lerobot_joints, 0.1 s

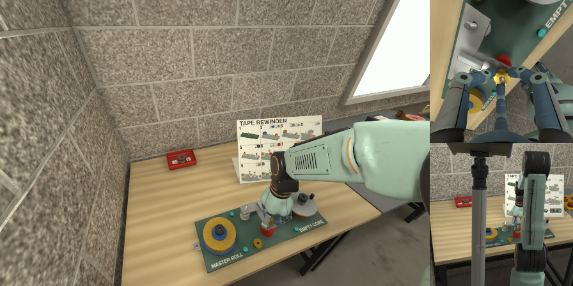R joints 0 5 120 0 44 163, 366 -2 72, -1 0 -100, -96 -28 1, 25, tips 0 -19 146, 17 11 146, -19 10 146. Torso joints 185. Base. Camera 65 205 619, 81 -5 -58, -6 -100 0
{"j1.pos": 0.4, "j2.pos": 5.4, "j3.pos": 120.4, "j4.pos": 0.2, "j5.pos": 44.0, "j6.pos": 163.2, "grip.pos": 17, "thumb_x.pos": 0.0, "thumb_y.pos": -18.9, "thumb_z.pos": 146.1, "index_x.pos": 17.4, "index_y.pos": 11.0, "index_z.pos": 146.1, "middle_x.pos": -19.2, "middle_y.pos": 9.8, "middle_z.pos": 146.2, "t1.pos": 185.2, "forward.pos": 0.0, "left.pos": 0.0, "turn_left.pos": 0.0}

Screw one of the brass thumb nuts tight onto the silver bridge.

{"j1.pos": 0.3, "j2.pos": 5.4, "j3.pos": 120.4, "j4.pos": 0.0, "j5.pos": 44.0, "j6.pos": 146.0, "grip.pos": 21, "thumb_x.pos": 0.0, "thumb_y.pos": -22.4, "thumb_z.pos": 146.1, "index_x.pos": 20.9, "index_y.pos": 12.0, "index_z.pos": 146.1, "middle_x.pos": -21.3, "middle_y.pos": 11.8, "middle_z.pos": 146.2, "t1.pos": 185.2, "forward.pos": 0.0, "left.pos": 0.0, "turn_left.pos": 0.0}
